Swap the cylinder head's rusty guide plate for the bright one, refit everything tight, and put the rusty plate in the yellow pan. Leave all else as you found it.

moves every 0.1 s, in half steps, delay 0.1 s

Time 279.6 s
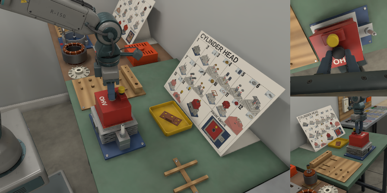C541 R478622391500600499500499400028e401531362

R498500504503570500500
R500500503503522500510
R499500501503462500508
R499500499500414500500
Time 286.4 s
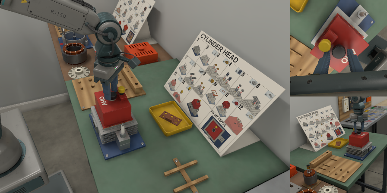C541 R478622391500600500478500402036e401531362

R502500493500386500500
R500500494500386500500
R502500496500386500500
R503500497500386500500
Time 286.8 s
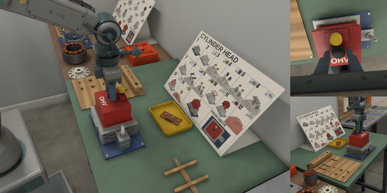C541 R478622390500600500555500416036e401531361

R503500497499394499500
R501500499499430499500
R500500500500478500479
R499500501500540500500
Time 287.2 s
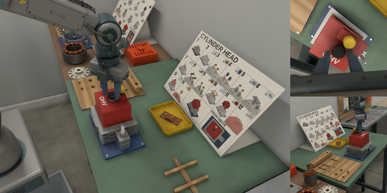C541 R478622390500600500593500462035e401531361

R497500503500586500500
R496500504501610501500
R496500504501614501500
R497500506501614501500
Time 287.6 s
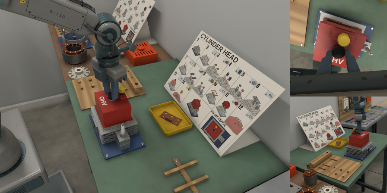C541 R478622390500600500556500417028e401530362

R498500504501614501500
R500500506501614501500
R500500506503606500500
R500500503503570500500
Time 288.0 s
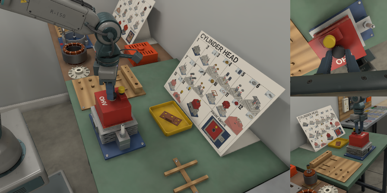C541 R478622391500600499481499402028e401531362

R500500503501522499510
R499500501501462499508
R499500499503414500500
R500500494501390501500
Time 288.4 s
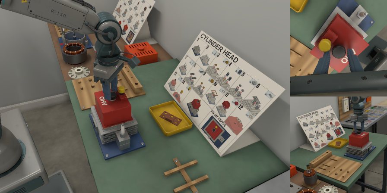C541 R478622391500600500479500402036e401531362

R502500493500386500500
R502500496499386499500
R502500496499386499500
R503500497500386500500
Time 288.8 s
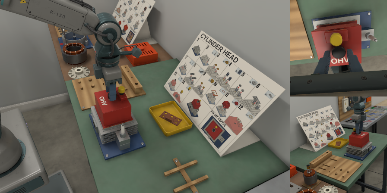C541 R478622390500600500555500416036e401531362

R503500497500394500500
R501498499500432500500
R501498499500478500479
R500500500500538500500
